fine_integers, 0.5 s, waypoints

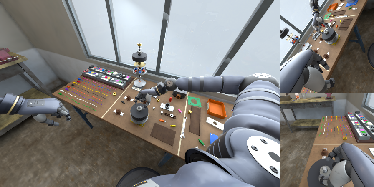R 453 -177 926, -26 58 -77, 89 45 3, 26, tips 15 19 124, 15 75 126, 6 43 74, -10 40 66, -21 39 59. L 440 191 1023, 0 0 -100, -13 99 0, 14, tips 15 -26 125, 15 -68 126, 6 -44 74, -10 -40 66, -22 -39 59. Base. Head -24 45. Camera 124 -33 1388, 65 -29 -71, -41 -91 0
45303,-17694,92584,-13143,-21550,-5064,2560,1544,1879,12414,1509,7530,12550,602,4349,7380,-962,4013,6566,-2121,3906,5939,44049,19063,102281,-1969,31350,59,1421,1501,-2639,12460,1515,-6755,12552,620,-4364,7434,-965,-4016,6589,-2152,-3941,5946,0,0,0,-4197,7846

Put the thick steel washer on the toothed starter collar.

45278,-17664,92536,-13130,-21536,-5055,6274,1519,-848,12440,1489,10206,12495,575,4361,7312,-966,4018,6567,-2098,3896,5944,44068,19076,102304,-1970,31347,56,1397,1513,-2620,12463,1500,-6730,12545,650,-4309,7449,-968,-3977,6537,-2083,-3948,5843,-1,0,6,-4194,7846
